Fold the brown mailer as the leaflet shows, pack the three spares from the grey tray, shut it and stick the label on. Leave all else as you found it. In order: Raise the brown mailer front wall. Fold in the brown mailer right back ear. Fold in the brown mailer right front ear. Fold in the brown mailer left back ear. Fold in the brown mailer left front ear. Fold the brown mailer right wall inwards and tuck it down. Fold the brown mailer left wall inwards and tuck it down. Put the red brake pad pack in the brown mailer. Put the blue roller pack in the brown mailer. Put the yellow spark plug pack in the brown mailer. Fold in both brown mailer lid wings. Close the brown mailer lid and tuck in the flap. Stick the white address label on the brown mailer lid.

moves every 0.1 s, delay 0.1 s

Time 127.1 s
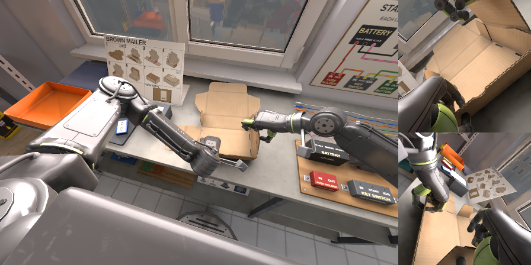C555 R548617328484597521417476551029t516516607i516578607m506544574r490540566l479539559e621577248 L514642320502599510476510403000t518465606i520450607m506455563r490458557l479459551e444571328 E516554

R483503502504501498500
R491502500
Rt501500500
hold
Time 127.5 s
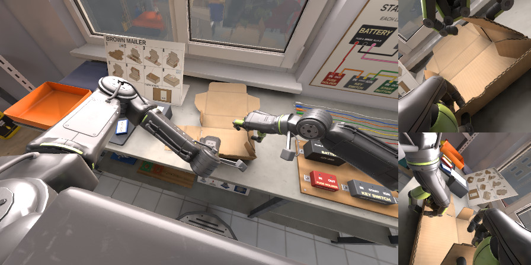C555 R542618329487596525417476551029t515516607i516578607m506544574r490540566l479539559e619577251 L514642320503599510476510403000t518465606i519450607m506454563r490457556l478458550e444571328 E516554

hold
R513496497498499502500 Lt500489494i502510493
R527493495495499503500 Lt500495498i501504498
R537495494494499504500t501499500 Lt500501500i500499500
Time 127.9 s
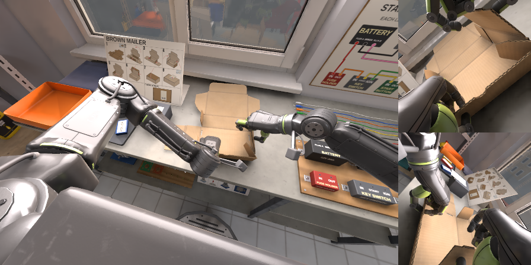C555 R546617328485596522417475551030t516516607i516578607m506544574r490540566l479539559e620577250 L514642320503599510476510403000t518465606i520450607m507454563r490457556l478458550e444571328 E516554

R541500493495499505500 Lt500503500i499497500
R542507493496504506500 Lt500505500i499495500
R540512494497510507500 Lt499511499i498483501m500500502r500501502l500501501
R535516495499514507500 Lt499511500m500503505r500502506l501502505
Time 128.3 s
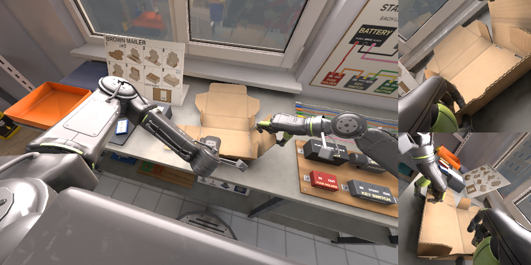C555 R564619325477596516422472555030t516516607i516578607m506544574r490540566l479539559e624575240 L514642320503600510476510403004t518469607i519446607m507454562r490457556l478458550e444571328 E516554

R530518493500515506500 L499497499t500503500i499492500m500501507r500502504l500502504
R518513486500512504500 L498485496t499504500i499492500m500500506r500501507l501501506
R507507478500507502500 L497471493t499504500i499492500m500500506r500501505e499485503
R499503474 L497462499499499497500t498510503i498487503m500501505l501500504e492477504
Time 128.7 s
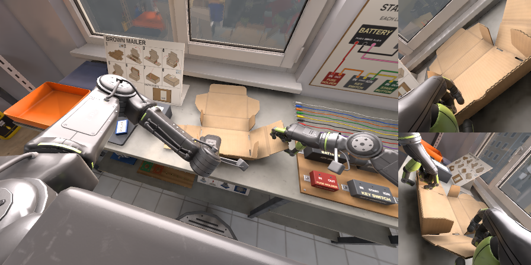C555 R574625321473594520436467569030t516516607i516578607m506544574r490540566l479539559e626576228 L514638320503600510476510403019t517478606i517431608m506456570r490459563l478461556e444570328 E516554

R496498474t499497505i499505508 L497462509497498494500l500500502
R496482484t499492513i499515518 L496474520493496490500i499494502r500500501
R495466496t499481516i499523515 L495486529491495487500
R486466507498498497500t499476510e502490512 L495494533491495485500
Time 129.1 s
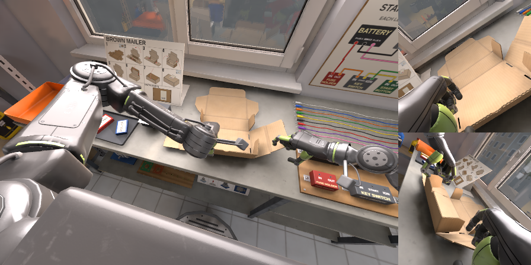C555 R574621313473594521437466570042t516510616i514590622m506544574r490540566l479539559e628571219 L514625326514599503481505402033t516486609i516420610m506457574r490460566l478461559e435561329 E516554

R476474512497495495500t501482503i501509500e499497527 L495496533491495484500
R468486516497493494500t501492500i501505499e495506537 L495496533491495484500
R464497517497492494500t500496500e490511544 L495496532491494485500
R462502518497492494500t499498500e486510548 L496496532491494485500
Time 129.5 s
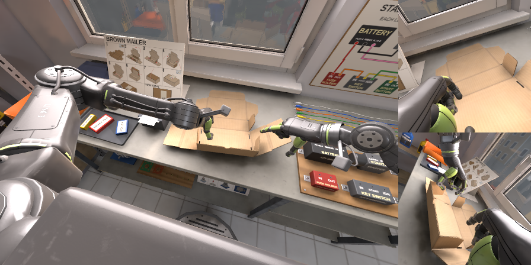C555 R563612318479596515429474566070t516489623i515605624m506544574r490540566l479539559e628570229 L513623340536593490489494401033t515486609i515420610m506457574r490460566l478461559e419561325 E516554

R462502518497492493500 L496496532492495484500
R462502517497491493500 L495497532492495484500
R462503517497491493500 L495497531491495485500e491501495
R462503517497492493500 L496496531491494485500e494499497
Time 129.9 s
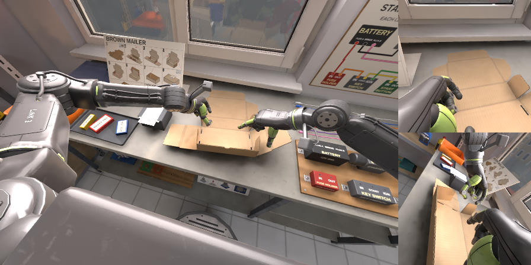C555 R547614326487599508419485557072t515488623i515606623m506544574r490540566l479539559e622574249 L513622354557580482495482402033t515486609i515420610m506457574r490460566l478461559e411562321 E516554

R462503517497492493500 L497496529492495486500e498500499
R464506517498492494500 L498497517495497491500
R467512515498493494500
R475522510498495496500
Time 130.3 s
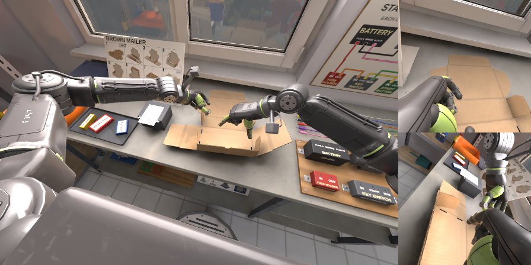C555 R532617334496600502412496547072t515488623i515606623m506544574r490540566l479539559e609574268 L512620364570567478497472404033t515486609i515420610m506457574r490460566l478461559e410562320 E516554

R485532506499497498500 L501499498
R494538502500498499500
R499539499e493516498
R501537498
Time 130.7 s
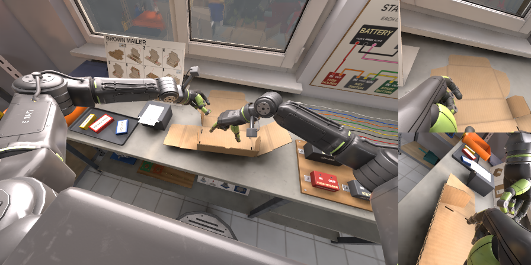C555 R526632337500600499410500543072t515488623i515606623m506544574r490540566l479539559e600580275 L513620364570568478497472404033t515486609i515420610m506457574r490460566l478461559e410562320 E516554

R501534499
R500528499
R501520499
R501509499
